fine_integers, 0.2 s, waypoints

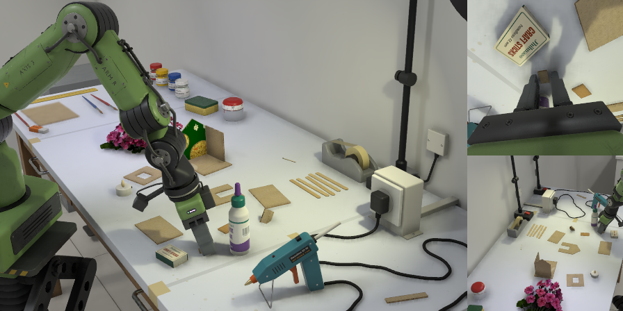R 37 -453 15, 13 -25 -96, 89 45 0, 25. Camera -997 -800 686, 88 24 -41, 25 -97 -4
3744,-45320,1542,15205,24609,-2168,2462

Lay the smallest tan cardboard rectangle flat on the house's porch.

3720,-45239,1259,15214,24625,-2145,2162
